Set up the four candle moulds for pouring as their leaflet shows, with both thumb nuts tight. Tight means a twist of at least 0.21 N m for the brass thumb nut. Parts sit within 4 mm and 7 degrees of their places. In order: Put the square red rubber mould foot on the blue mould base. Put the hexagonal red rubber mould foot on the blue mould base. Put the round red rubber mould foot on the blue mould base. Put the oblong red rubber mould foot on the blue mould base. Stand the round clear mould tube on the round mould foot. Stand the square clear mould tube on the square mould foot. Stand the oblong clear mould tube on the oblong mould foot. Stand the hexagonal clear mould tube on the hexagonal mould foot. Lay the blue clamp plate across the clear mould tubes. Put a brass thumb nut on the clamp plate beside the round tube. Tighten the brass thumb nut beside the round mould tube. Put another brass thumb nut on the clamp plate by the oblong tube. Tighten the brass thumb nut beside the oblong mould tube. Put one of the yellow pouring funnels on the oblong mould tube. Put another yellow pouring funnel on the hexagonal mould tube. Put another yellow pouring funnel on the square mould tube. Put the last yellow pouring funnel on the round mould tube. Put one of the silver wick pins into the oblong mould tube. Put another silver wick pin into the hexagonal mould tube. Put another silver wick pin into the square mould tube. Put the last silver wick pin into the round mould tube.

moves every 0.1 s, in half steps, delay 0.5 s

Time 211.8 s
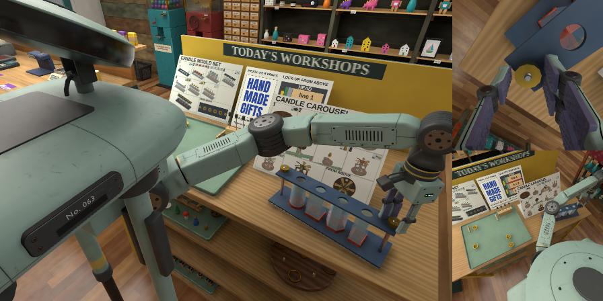C534 R604626363500600500466501594037e528591405

R501500503500392500500
R501500503500390500500
R500498500500392500500
R498500499500390500500
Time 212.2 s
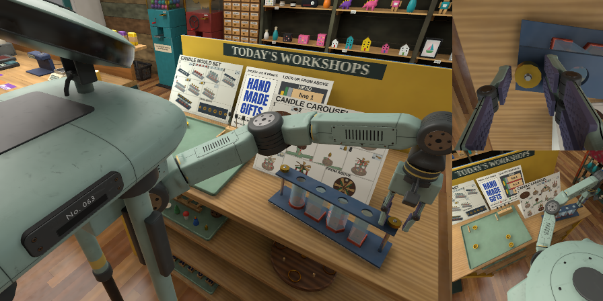C534 R604627363500600500409500541037e527590405

R500500500500390500500
R500500500500390500500
R500500500500392500500
R500500500500392500500
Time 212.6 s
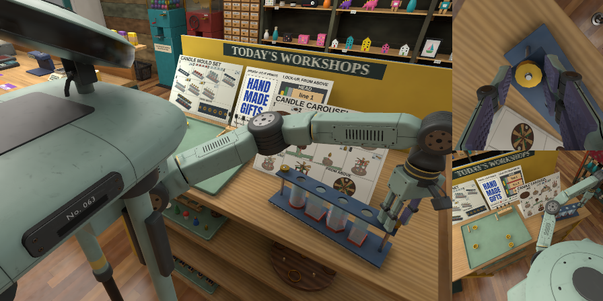C534 R604626363500600501407500463037e527590404

R499500502500390500500
R500500500500390500500
R498500499500392500500
R498500499500390500500
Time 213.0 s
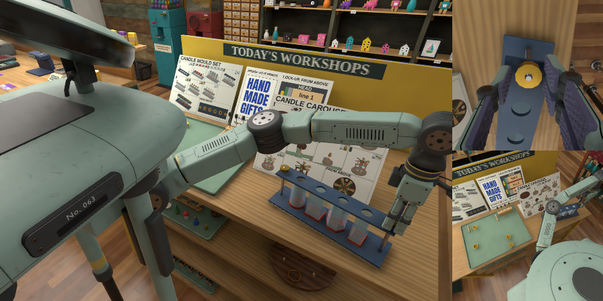C534 R604627363500600501462500408037e527588404

R500500500500390500500
R500498500500390500500
R500500500500390500500
R500500500500392500500
